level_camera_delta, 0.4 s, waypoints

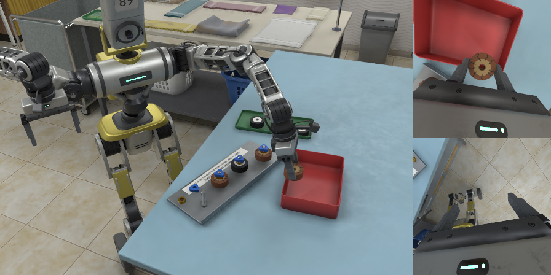R -452 610 885, 0 100 0, -89 0 -45, 110. L 229 781 898, 26 96 -9, -30 0 -95, 56. Base. Camera 891, -3 59 81, 100 5 0

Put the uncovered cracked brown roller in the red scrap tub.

R500500500 L523563503500501500490 B500500500
